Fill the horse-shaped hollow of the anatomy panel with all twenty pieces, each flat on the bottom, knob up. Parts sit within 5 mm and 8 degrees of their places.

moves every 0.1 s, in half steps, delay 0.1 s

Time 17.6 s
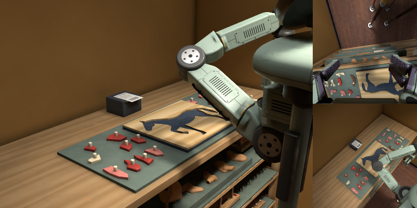C520 R612600571501600500425501434120e532574549

hold
B502497504
B507489515
B514480528
B520473537
B521471539
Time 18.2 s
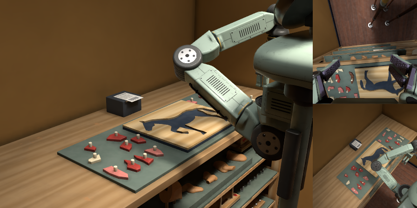C520 R606599577501600500428501430120e529574550

B518474535
B513482525
B506492512
hold
hold
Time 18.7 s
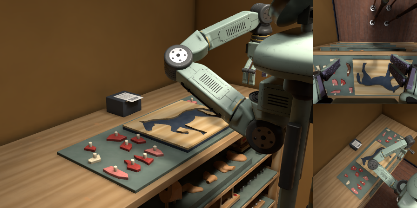C520 R597600587501600500435500424120e521574552

hold
hold
hold
hold
R496502499500498500500
R488506498500496500460
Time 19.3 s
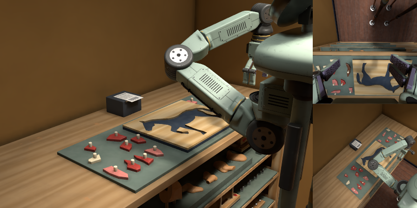C520 R597600586501600500435501424120e521574552

R470512495500490500460
R449518490500482500460
R421524484500472500460
R400528480500464500460e442506396
R383530479498458499460e442506375
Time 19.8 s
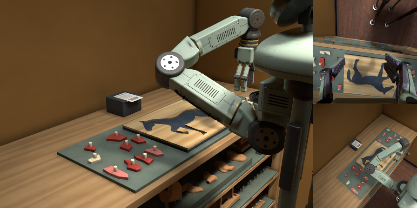C520 R584604584501600501449501414096e514578544

R374534476498454499460e452506364
R372538475500452500460e465510368
R370540475499452502460e472520379
R372540475499454502462e488510383
R371542477499454502500e498504391
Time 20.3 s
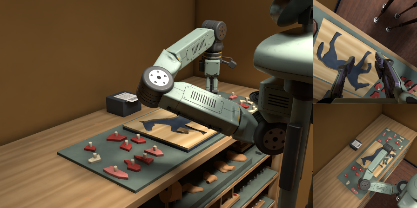C520 R550614577501600500489500401051e502581510

R372542475499454502500e501514408
R370542475499452502500
R371542477499452502500
R373540478499454502500e510504447
R377538479499456502500e517484453
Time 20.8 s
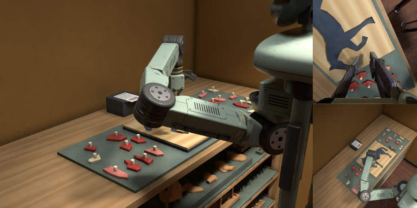C520 R516625571502600500532500405026e501587486

R379536478499456502500
R398532483499464502500
R422528489501472502500
R450524493501482502500
R472520496499490502500
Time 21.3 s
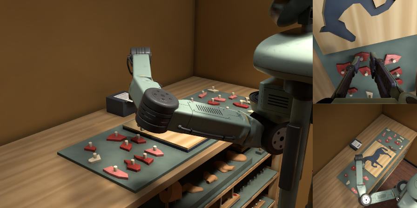C520 R489634565501600500561499421026e503587478

R487514500499494502500
R497508503
hold
hold
hold
R500502500
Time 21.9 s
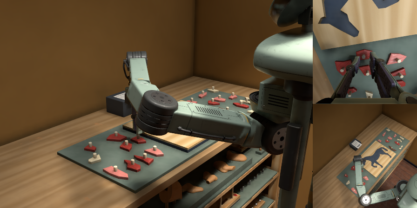C520 R487637565501600500564500423026e503589478

R499504502
R499508504
R499512504
R497518503
R499522502
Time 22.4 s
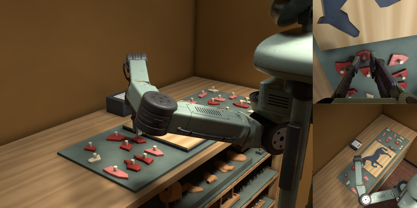C520 R486639566500600500564500423026e502589478

R499524502
R500522500
R500514500
R500508500500500500474
hold
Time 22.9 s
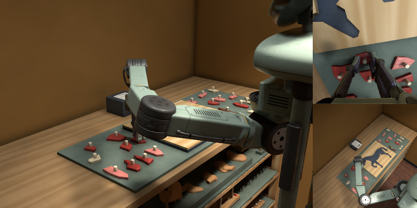C520 R486644566501600500564500423026e502592478

R500502500
hold
hold
hold
hold
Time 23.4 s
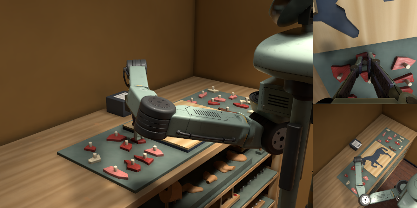C520 R486644566501600500564500423010e502592478

hold
R500498500
R500486500
R500472500
R500454500
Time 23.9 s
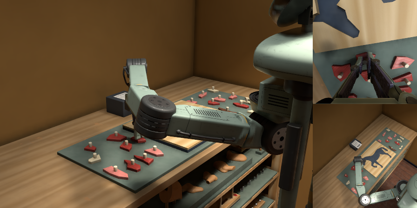C520 R486643566501600500564500423010e502592478

R501444504500498500500
R510450514500492500500
R521464525500484500500
R538480547500470500500
R553492566500456500500
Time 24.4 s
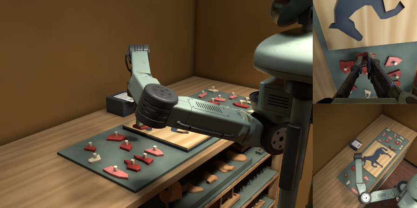C520 R489631570501600500571500429010e503585481

R569500582500446500500
R578500593500438500500e496482587
R584498601500434500500e497494599
R584500601500432500500e502496603
R585500604502430501500e506504609
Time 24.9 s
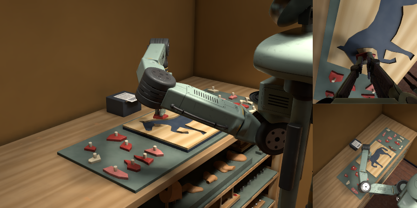C520 R509630594501600499597499475010e502580502

R585498604502430501500e517498610
R582500601502432501500e528490607
R581498598502432501500e530504607
R572500587502442501500e529512595
R559502573502452501500e531504576
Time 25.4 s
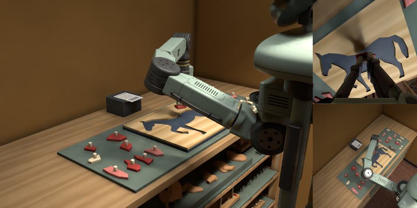C520 R531630620501600500593499536010e507579531

R541504550502466501500
R526504531502478501500
R510506514500488500500
R503508505
R500508500
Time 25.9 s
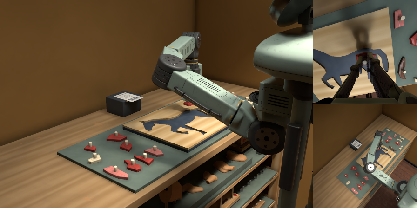C520 R539631630501600500582500557010e513580544

R500506500
hold
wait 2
R498502501
R498506501500498500500
R499512502
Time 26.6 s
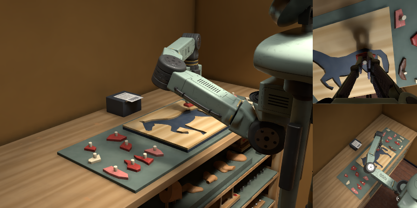C520 R539633630501600500582500557010e513580544

R499518502500498500500
R499522502
R500524500
R500526500
R500522500
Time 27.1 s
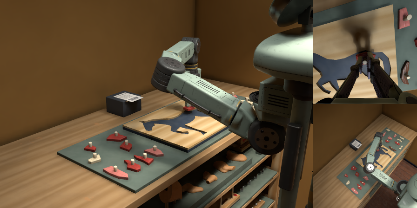C520 R538638631501600500582500558010e512582545

R500516500
R498510499
R498508501
R499506502
hold
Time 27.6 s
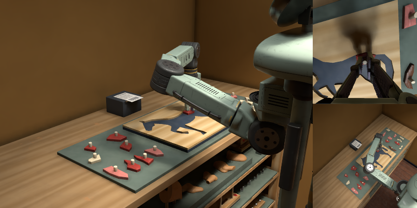C520 R538642631501600500582500558010e512584545

hold
hold
R500502500500498500511
hold
hold
hold
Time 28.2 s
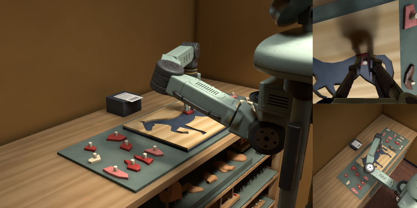C520 R538642631501600500581500559020e512584545

R499498502
R499490502
R500478500
R501466498
R499460498500502500505
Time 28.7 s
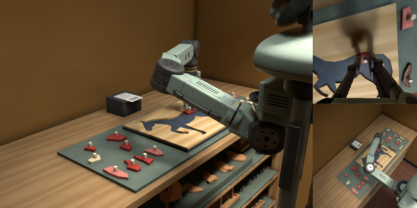C520 R538639631501600500581500559021e512583545

R490464493500506500500
R479472485500510500500
R459486469500520500500
R439496452500530500500
R419502435500540500500
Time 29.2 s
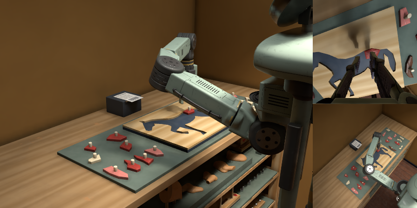C520 R532632626500600500587500549026e511580541

R406502423500548500500
R396500416500554500500
R392500415498556499500
R394502415498556499500
R391502412498556499500
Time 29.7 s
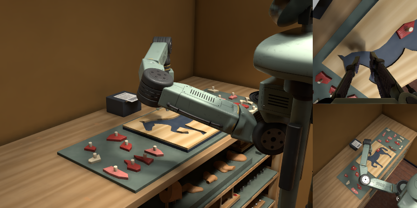C520 R506632605501600500600499505026e502585518

R394500415500554500500
R392502415500556500500
R396502418500554500500
R401502421500552500500e504494445
R419504435499544502500
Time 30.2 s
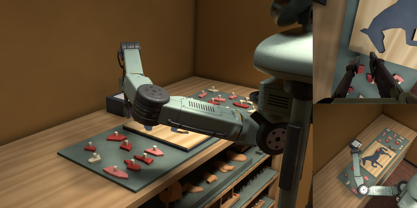C520 R478632583502600501590499457026e499591498

R435508446499534502500
R458518466498522501500
R476524482498512501500
R492522493500506500500
R499516498
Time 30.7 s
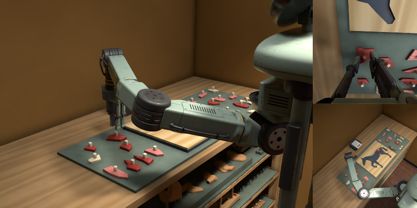C520 R465636572501600500577499437026e499592491

R500508500
hold
hold
R500506500
R500512500
R498520499
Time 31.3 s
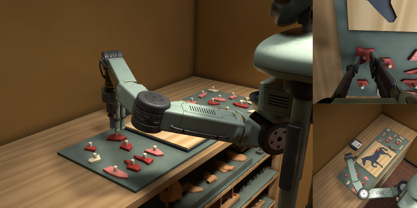C520 R465638572501600500577499437026e499593490

R498522499
R500522500
R500518500
R500514500
R500508500500500500474
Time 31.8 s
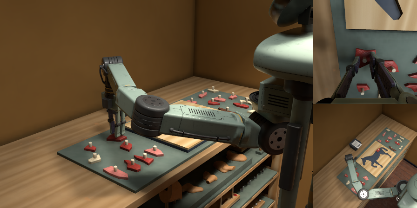C520 R465643572501600500577499437026e498596489

R500504500
hold
hold
hold
hold
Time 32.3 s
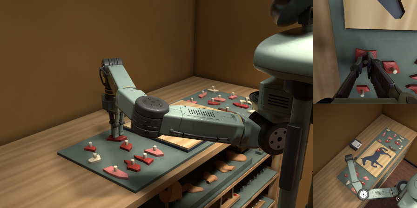C520 R465645572501600500577499437010e498596489

hold
hold
R500498500
R500486500
R500472500
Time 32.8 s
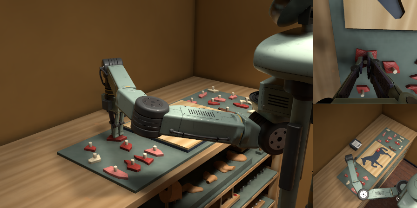C520 R465645572501600500577499437009e498596489

R502454501
R503446503500498500500
R514450510499490502500
R530462518499480502500
R553480531500464500500
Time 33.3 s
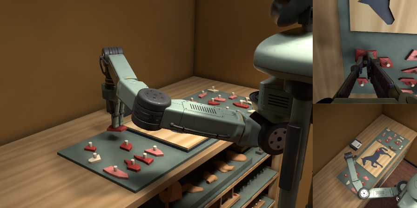C520 R466634573501600500579500439009e499591491

R572494545500450500500
R593500558498434499500
R607500566498426499500
R616498571501420498500
R618498572502418499500
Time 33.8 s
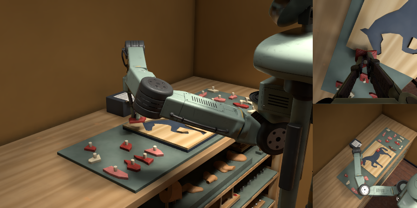C520 R486631586500600499599500483009e501584498

R615498569500420500500e512474562
R611498568500422500500e507492571
R596500561500432500500e507500565
R581502550502442499500e505512560
R556504534502458499500e502514542
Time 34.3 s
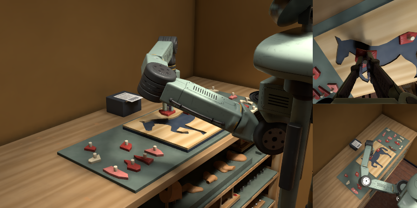C520 R516631604500600499586500551009e503579515

R535506521501474498500e502508528
R517506512500486500500
R505506504
R500506500
R500506500
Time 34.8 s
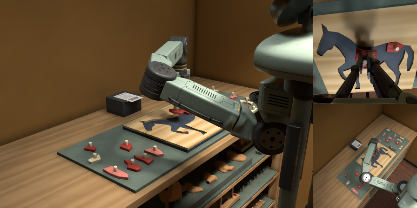C520 R525632609500600500572500569009e504580522

hold
hold
hold
R498502499500498500500
R498506499
R498512499500498500500
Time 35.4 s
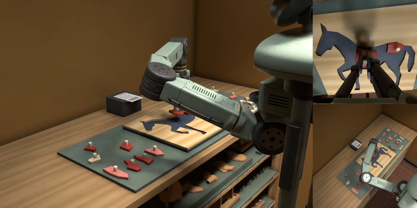C520 R525633609500600500572500570009e504581522

R498516501500498500500
R499522502
R500526500
R501526498
R500522500
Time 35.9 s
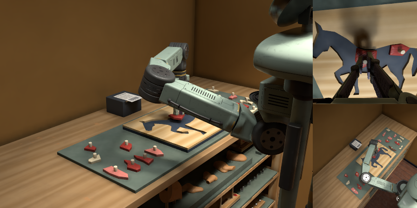C520 R525639609500600500571500570009e503583522

R500516500
R499512502
R499508502
R499506502
hold
R498508499
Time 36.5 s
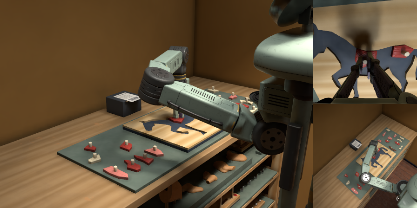C520 R525642609500600500571499570009e502585522

hold
hold
R500504500
R500502500500500500512
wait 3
R500498500
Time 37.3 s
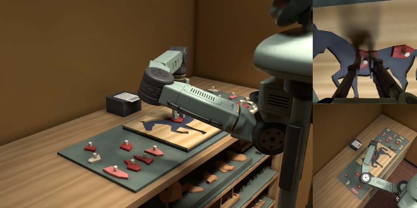C520 R525642609500600500571500570021e502585522

R500490500
R500480500
R500468500
R498460499500500500505
R497464491
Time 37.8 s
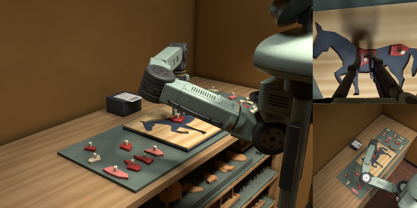C520 R525637609500600500571499570021e503583522

R492474479500504500500
R484486455500508500500
R478494435498512499500
R471500411498516499500
R465502397500520500500
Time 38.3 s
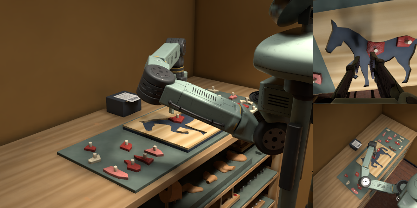C520 R521632598500600500576500565026e502581513

R461502388500520500500e493526385
R459500383499522498500
R459500381499522498500
R461502383498522499500
R462502384498522499500e535512387
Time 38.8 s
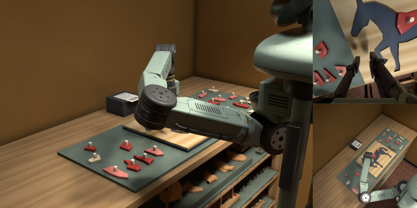C520 R511632568501600501587499550026e502587482

R463502390498520499500e545498395
R469504411498516499500e540502418
R475508432498514499500
R484518455498510499500
R492524472e516500476
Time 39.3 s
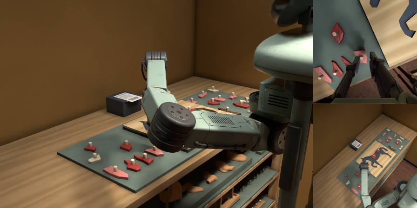C520 R502633544501600501594499535026e511590457

R497522489e514482488
R499516496e510482495
R500508500e504490499
hold
hold
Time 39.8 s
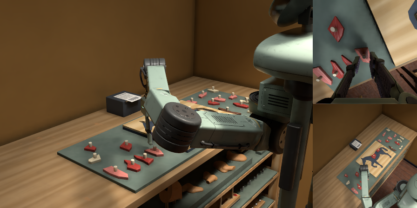C520 R502638542501600500594499534026e514589453

R498506499
R498512499
R500520500
R500522500
R500522500
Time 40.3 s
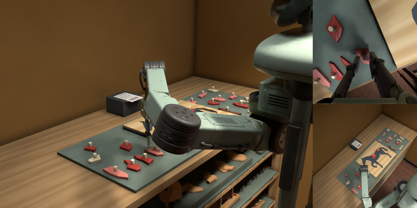C520 R502641542501600500594499534026e514590453

R500520500
R500514500
R500508500500500500474
hold
hold
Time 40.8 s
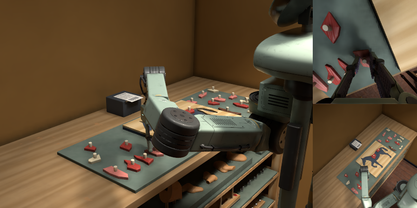C520 R502645542501600500594499534024e514592453

hold
hold
hold
hold
hold
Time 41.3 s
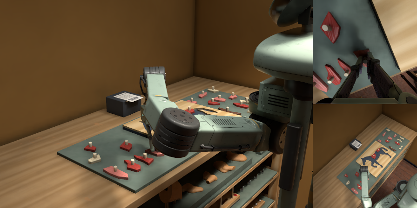C520 R502645542501600500594499534010e514592453

R500498500
R500486500
R498472499
R499456502
R503446505500502500500
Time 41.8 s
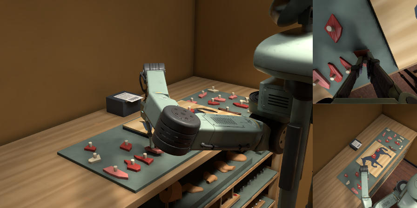C520 R501641542501600500594499534009e514590453

R508450515500510500500
R516462530500518500500
R527482554500530500500
R539494577500542500500
R550500597500554500500
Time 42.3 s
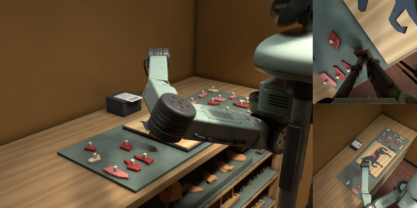C520 R506631551501600500598499518009e512585460

R558500610500564500500
R562498617502566501500
R565498621502568501500
R564500620502568499500
R561500615502566499500
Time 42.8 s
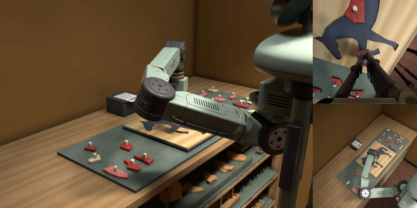C520 R522631581500600499592499460009e501584491

R553500600502556499500
R545500585502548501500
R530504557502532501500
R518506537502520501500
R507508517502510499500
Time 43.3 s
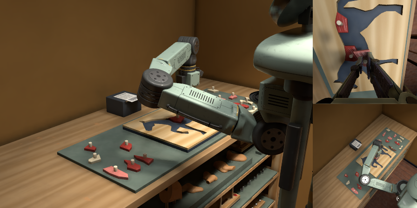C520 R534631603500600499566499425009e502585519

R503508505
R500508500
hold
hold
hold
